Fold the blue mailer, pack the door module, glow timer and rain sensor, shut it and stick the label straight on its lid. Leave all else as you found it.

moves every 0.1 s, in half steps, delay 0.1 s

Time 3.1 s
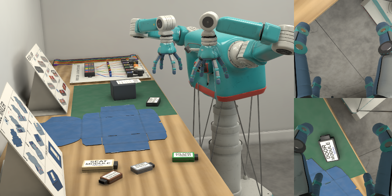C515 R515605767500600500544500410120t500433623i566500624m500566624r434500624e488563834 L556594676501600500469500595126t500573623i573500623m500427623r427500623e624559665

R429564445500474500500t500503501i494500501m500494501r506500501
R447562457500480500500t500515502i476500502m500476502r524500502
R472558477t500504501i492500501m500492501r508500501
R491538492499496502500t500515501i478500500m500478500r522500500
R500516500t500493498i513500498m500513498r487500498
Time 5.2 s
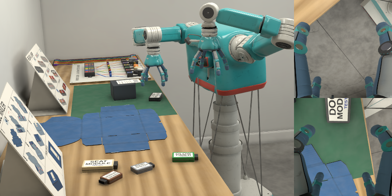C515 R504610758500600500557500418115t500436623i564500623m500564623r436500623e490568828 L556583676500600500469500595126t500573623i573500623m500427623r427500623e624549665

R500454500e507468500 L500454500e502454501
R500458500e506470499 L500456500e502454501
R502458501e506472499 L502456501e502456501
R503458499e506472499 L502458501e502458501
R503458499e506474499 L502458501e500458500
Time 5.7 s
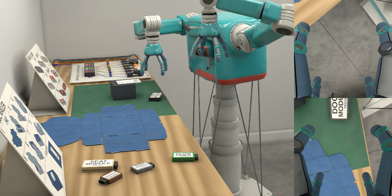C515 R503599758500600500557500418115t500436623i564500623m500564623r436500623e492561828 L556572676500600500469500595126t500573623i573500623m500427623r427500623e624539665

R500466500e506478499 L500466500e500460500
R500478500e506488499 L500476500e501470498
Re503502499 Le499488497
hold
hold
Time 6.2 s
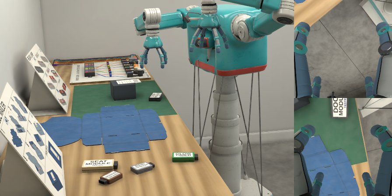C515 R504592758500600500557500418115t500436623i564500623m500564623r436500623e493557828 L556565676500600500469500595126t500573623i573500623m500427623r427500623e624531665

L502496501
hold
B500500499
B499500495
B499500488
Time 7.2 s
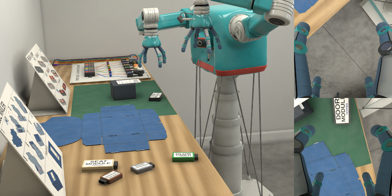C515 R501592766500600500550500413115t500436623i564500623m500564623r436500623e498557837 L546565680500600500478500597126t500573623i573500623m500427623r427500623e611531662

B494496445
L500498500 B494494439
R499498502 B493493432
L499498502 B492492425
B491490419
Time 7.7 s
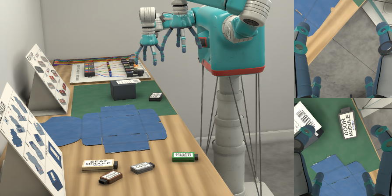C515 R498592781500600500534500406115t500436623i564500623m500564623r436500623e507557851 L528565689500600500495500600126t500573623i573500623m500427623r427500623e591530660

B491488414
R502498501 B491486409
L499498502 B491484404
B491483400
B492480396
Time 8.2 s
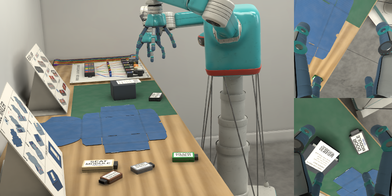C515 R500592804500600500509500400115t500436623i564500623m500564623r436500623e526557870 L504565708500600500520500598126t500573623i573500623m500427623r427500623e558530664

R499498502 B493478392
B494477391
B494475393
B495473399
B494470404
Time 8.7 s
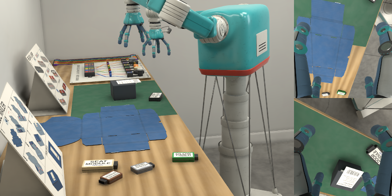C515 R508592832500600500477500403115t500436623i564500623m500564623r436500623e553557886 L482565739500600500550500587126t500573623i573500623m500427623r427500623e520530680

B494468409
B494466411
B494464414
B495462420
B495460427
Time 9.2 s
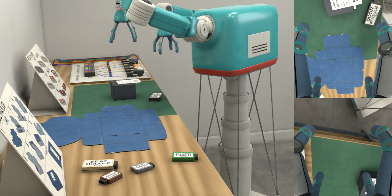C515 R523592856500600500448500414115t500436623i564500623m500564623r436500623e585557894 L469565776500600500574500567126t500573623i573500623m500427623r427500623e484530712

R500498500 B495458439
B495456448
L502498494 B495454451
B495453460
B495452467
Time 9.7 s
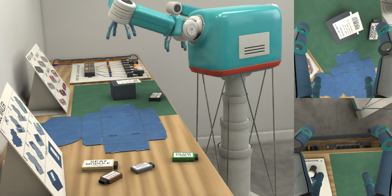C515 R535592870500600500433500426115t500436623i564500623m500564623r436500623e602557895 L467565801500600500586500551126t500573623i573500623m500427623r427500623e470530733

L501496496 B495450472
B496449480
B497448488
L501498498 B496447498
R498498499 B491446509
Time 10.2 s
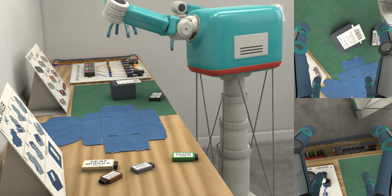C515 R541592875500600500426500432115t500436623i564500623m500564623r436500623e609557894 L467565813500600500590500543126t500573623i573500623m500427623r427500623e465530743

B483448498
B474451477
B468452476
B462453476
B456453476
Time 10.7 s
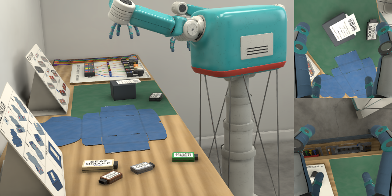C515 R542593864500600500430500428115t500436623i564500623m500564623r436500623e608557887 L471565798500600500588500548126t500573623i573500623m500427623r427500623e473531727

L503496495500500500500 B449454476
L502496497 B443455476
B438456476
B434458475
B431459475
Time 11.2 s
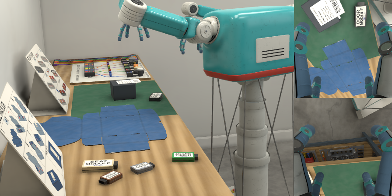C515 R554592841500600500430500428115t500436623i564500623m500564623r436500623e621557864 L484565774500600499588500548126t500573623i573500623m500427623r427500623e486530705

B428460475
B425462475
B422463475
B422464475
B422466475
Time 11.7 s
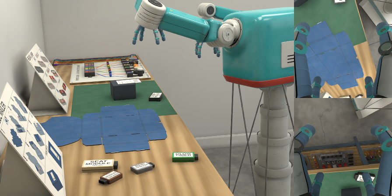C515 R574592805500600500430500428115t500436623i564500623m500564623r436500623e642557825 L504565738500600500588500548126t500573623i573500623m500427623r427500623e507530665

B423467475
B424468475
B428470475
L500498500 B431471475
B435472475
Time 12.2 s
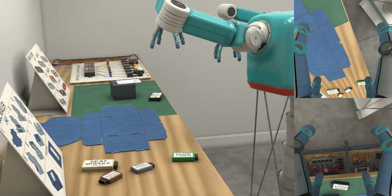C515 R592592772500600500430500428115t500436623i564500623m500564623r436500623e660557793 L522565705500600500588500548126t500573623i573500623m500427623r427500623e525530633

B439473475
B445474475
B450474474
B457475474
B464476474
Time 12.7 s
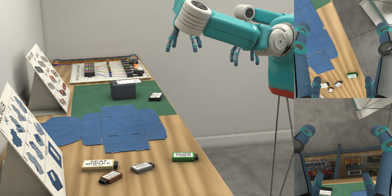C515 R605592748500600500430500428115t500436623i564500623m500564623r436500623e673557770 L535565682500600500588500548126t500573623i573500623m500427623r427500623e538530611

B471476474
B478476474
B486476474
B493476476
B499476489
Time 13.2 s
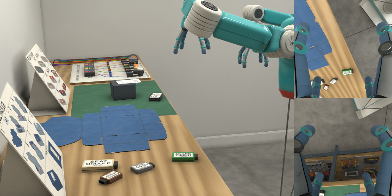C515 R612592741500600501429500430115t500436623i564500623m500564623r436500623e680557763 L540565676500600500589500546126t500573623i573500623m500427623r427500623e539530609

L499498502 B502476510
R497498498 L498498496 B505475534
B507476549
R501496496 B510477562
L499498497 B512478573
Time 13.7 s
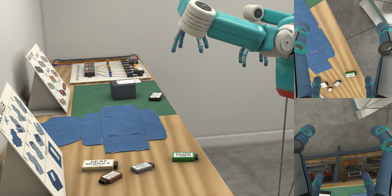C515 R610592745500600500428500430115t500436623i564500623m500564623r436500623e677557766 L538565680500600500589500546126t500573623i573500623m500427623r427500623e538531611

R497500501 B514480582
R498498499500498500500 L499498497 B517482589
L502498497500498500500 B520485593
R497498501 B522487599
B523489605
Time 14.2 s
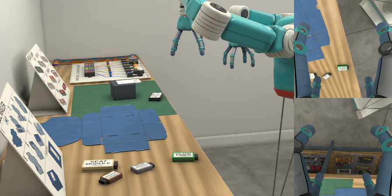C515 R590592739500600500446500416115t500436623i564500623m500564623r436500623e647557775 L534565660500600500576500565126t500573623i573500623m500427623r427500623e551532590

L501498498 B525493607
L499498497 B527496608
R498500499 B528499611
R498500499 B529501611
B530505603
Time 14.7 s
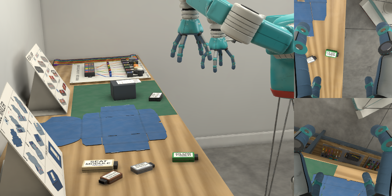C515 R565593722500600500475500403115t500436623i564500623m500564623r436500623e608557774 L537565630501600500552500585126t500573623i573500623m500427623r427500623e576532568

B531509592
B531510585
B531513571
L499496502 B529515553
B527517549
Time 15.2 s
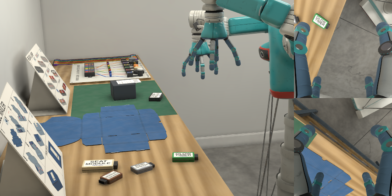C515 R547592697500600500509500400115t500436623i564500623m500564623r436500623e573557763 L551565601500600500521500598126t500573623i573500623m500427623r427500623e603532556

B525518548
L503498499500502500500 B522520541
B518522535
B515524529
R502496501 B512525521
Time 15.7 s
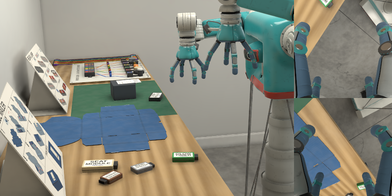C515 R534592677500600500532500405115t500436623i564500623m500564623r436500623e544557747 L560565584501600500498500600126t500573623i573500623m500427623r427500623e623532554

R499498502500502500500 L499498502 B509527513
B507528506
B504529498
B501530491
R503496502 L502496501
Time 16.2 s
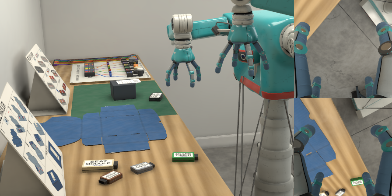C515 R530593668500600500541500409115t500436623i564500623m500564623r436500623e533557738 L566565578501600500487500599126t500573623i573500623m500427623r427500623e631531555

hold
hold
hold
hold
L503498499
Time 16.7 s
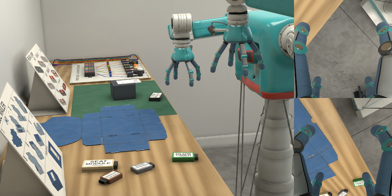C515 R530592670500600500539500408115t500436623i564500623m500564623r436500623e534557740 L563565579501600500490500599126t500573623i573500623m500427623r427500623e628531554

hold
hold
hold
Lt500498500i497500500m500503500r503500500 B500500500
Lt500494500i494500501m500502499r506500501
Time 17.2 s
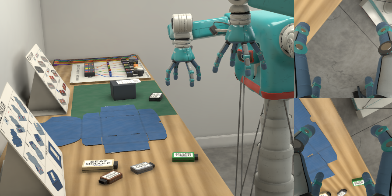C515 R530592669500600500540500408115t500436623i564500623m500564623r436500623e533557739 L565565579501600500489500599126t500573623i573500623m500427623r427500623e630531554

Lt500494500i481500505m500502500r519500505
Li481500504m500504500r519500504
Li481500503r519500503
Li481500501r519500501
Li481500500r519500500
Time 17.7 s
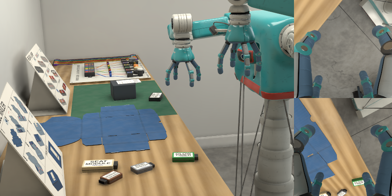C515 R530592669500600500540500408115t500436623i564500623m500564623r436500623e533557739 L565565579501600500489500599120t500566623i553500627m500433623r447500627e630531554

Li482500499r518500499
Li484500499r516500499
Li485500498r515500498
Li486500498r514500498
Li487500498r513500498
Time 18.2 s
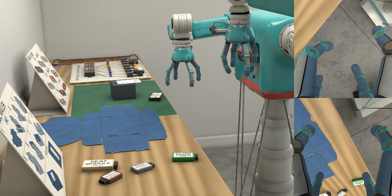C515 R530592669500600500540500408115t500436623i564500623m500564623r436500623e533557739 L565565579501600500489500599119t500566623i529500627m500434623r471500627e630531554

Lt500501500i487500498r513500498
Li488500497r512500497
L502496501i487500496r513500496
Li488500495r512500495
L503496499
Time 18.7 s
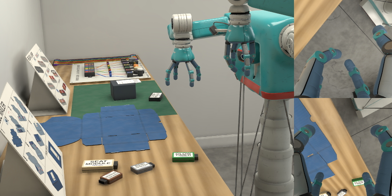C515 R530592669500600500540500408115t500436623i564500623m500564623r436500623e533557739 L565565579501600500489500599120t500567623i511500623m500434623r489500623e630531554

L503496499i495500498r505500498
hold
hold
hold
hold
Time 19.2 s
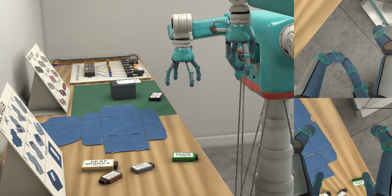C515 R530592669500600500540500408115t500436623i564500623m500564623r436500623e533557739 L565565579501600500489500599120t500567623i505500621m500434623r495500621e630531554

Le494516494
hold
Le490520493
Le488524492
Le485534490
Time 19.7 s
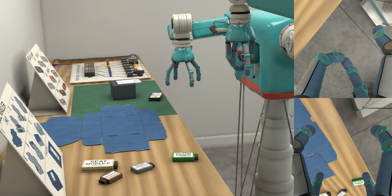C515 R530592669500600500540500408115t500436623i564500623m500564623r436500623e533557739 L565565579501600500489500599120t500567623i505500621m500434623r495500621e628534553

R494498506497504501500t500495500i506500500m500506500r494500500 L493502503502496501500e483524493
R470502523491516506500t500492500i509500500m500509500r491500500e486488543 L466510511506486506500e486496500
R445504543484528509500e479492570 L441518520510478514500e470498502
R422506559478540512500t500496500e479510589 L417526531514470519500e440546493
R407510568474550514500 L396536536517462521500e415578494
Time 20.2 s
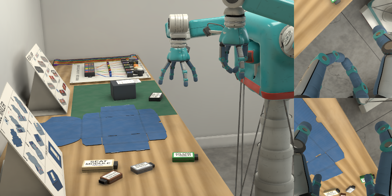C515 R523593674496600494530496405126t500429623i572500623m500572623r428500623e531556748 L558567581496600504480495598120t500567623i505500621m500434623r495500621e623538552

R398512574470554516500 L385538539519458522500
R396510577470554516500 L386538541518458524500
R397510578470556516500e509544588 L387538543519458525500
R398510574469556518500 L387538540519458525500e436546520
R398512574470554516500 L385540539519458525500
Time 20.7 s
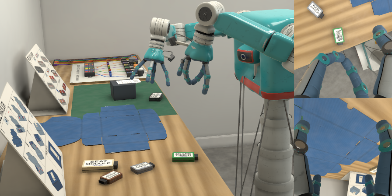C515 R495596693474593475484470406126t500427623i573500623m500573623r427500623e530564774 L528578592473595514449473582120t500567623i505500621m500434623r495500621e601556554

R397510575472554517500 L385540539519456525500
R398510574472554517500 L388538538518456524500
R397510571472554517500 L388538538517458526500
R396510572469556518500 L387540540518458527500
R399510572469554518500 L388540538519458525500
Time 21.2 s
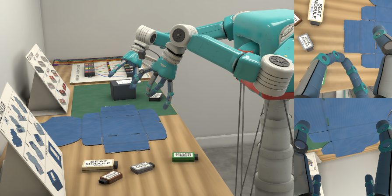C515 R463599715444578471447440441126t500427623i573500623m500573623r427500623e535575788 L492590605445582513430446547120t500567623i505500621m500434623r495500621e580571566

R399510572472554517500 L386542537519456525500
R399512568473554515500 L386540537518456524500
R411524551478542514500 L389542536518458524500
R428542532486528510500 L392544536518460524500
R448552513492514504500 L408552525512468518500
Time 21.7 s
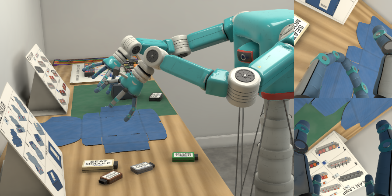C515 R438603731425564483439423482126t500427623i573500623m500573623r427500623e535579785 L464600615427569503432428512120t500567623i505500621m500434623r495500621e566580582

R461552500 L428560510508480510500
R478536497 L449562497504490505500
R492514497 L465558491
L482536491
R501498498 L496514495
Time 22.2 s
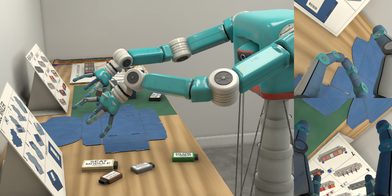C515 R428615733423562485439421489126t500427623i573500623m500573623r427500623e534581775 L445615618422562495438422496120t500567623i505500621m500434623r495500621e556584601

hold
hold
R501508503 L502508501
R501522503 L501522503
R501528503 L501528503
